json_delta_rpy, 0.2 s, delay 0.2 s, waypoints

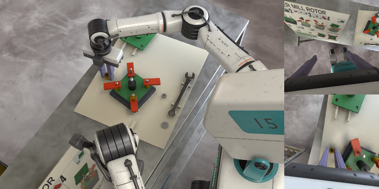R 563 -348 26, 0 0 -100, -98 17 0, 21. L 353 118 346, 0 0 -100, 0 -100 0, 128. Base. Camera 235 343 1221, 14 -47 -87, -97 -23 -3

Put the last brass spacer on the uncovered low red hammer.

{"right": {"position": {"x": -19.5, "y": -4.6, "z": 60.0}, "rotation": {"roll": 0.1, "pitch": -0.1, "yaw": 0.0}, "grip": 0.13}, "left": {"position": {"x": 0.0, "y": 0.2, "z": -0.4}}, "base": {"forward": -0.2, "left": 0.0, "turn_left": 0.0}}
